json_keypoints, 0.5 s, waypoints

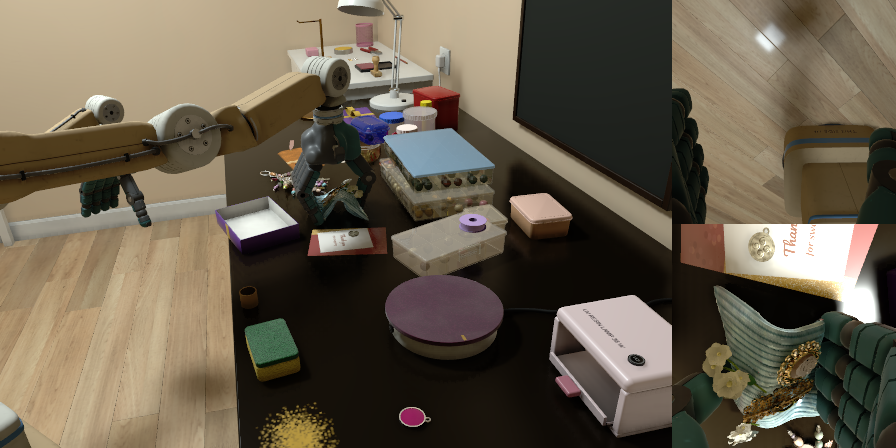R 743 -386 776, 0 0 -100, -69 72 0, 66, tips 0 -49 180, 43 43 183, 14 43 183, -14 43 183, -43 43 183. L 644 242 664, -10 0 -100, 0 -100 0, 156, tips 0 97 180, 43 -93 183, 14 -93 183, -14 -93 183, -43 -93 183. Camera -147 -1031 1282, 72 52 -45, 56 -83 -6
{"right": {"points": [742.5, -386.2, 896.2, 772.5, -417.0, 776.3, 713.3, -355.1, 776.2], "thumb": [0.0, -49.0, 180.1], "index": [42.7, 42.5, 183.5], "middle": [14.2, 42.5, 183.5], "ring": [-14.2, 42.5, 183.5], "little": [-42.7, 42.5, 183.5]}, "left": {"points": [655.8, 241.7, 783.4, 644.1, 153.9, 663.7, 644.5, 330.3, 664.2], "thumb": [0.0, 96.6, 180.2], "index": [42.7, -93.4, 183.4], "middle": [14.2, -93.4, 183.4], "ring": [-14.2, -93.4, 183.4], "little": [-42.7, -93.4, 183.4]}}

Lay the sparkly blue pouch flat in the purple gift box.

{"right": {"points": [742.6, -387.0, 891.8, 768.5, -412.5, 771.9, 718.5, -360.5, 771.8], "thumb": [0.0, -42.0, 179.6], "index": [42.7, 36.8, 182.9], "middle": [14.2, 36.8, 182.9], "ring": [-14.2, 36.8, 182.9], "little": [-42.7, 36.8, 182.9]}, "left": {"points": [656.1, 241.4, 783.3, 644.3, 153.7, 663.6, 644.7, 330.1, 664.2]}}
